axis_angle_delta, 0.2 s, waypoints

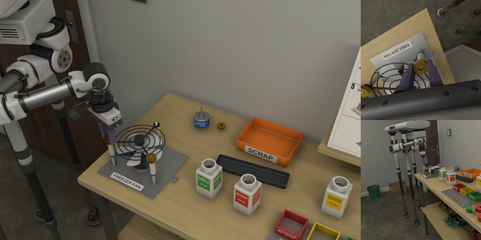R 473 -209 124, 0 0 -100, -80 60 0, 27. Base. Camera 883 -1123 998, -15 75 -64, 99 16 -5

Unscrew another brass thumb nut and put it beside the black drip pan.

position: 0.0 0.0 0.0; rotation: 0.00 0.00 1.00 30.0; gripper: 0.0
base: 0.0 0.0 0.0
